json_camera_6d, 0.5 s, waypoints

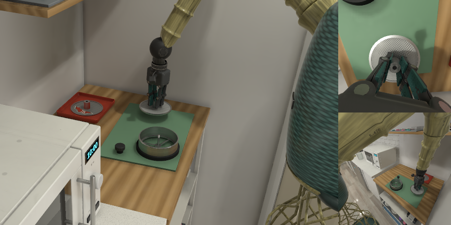R -54 -46 1688, -10 87 48, -82 -35 47, 21. Base. Camera 860, 8 -87 -48
{"arm": {"position": [-0.054, -0.046, 1.688], "rotation": [-0.571, 0.346, -0.744, -0.815, -0.345, 0.465], "gripper": 0.021}, "base": [0.000, 0.000, 0.000]}

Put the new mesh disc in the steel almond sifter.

{"arm": {"position": [-0.044, -0.037, 1.588], "rotation": [-0.326, 0.427, -0.844, -0.941, -0.236, 0.244], "gripper": 0.000}, "base": [0.000, 0.000, 0.000]}
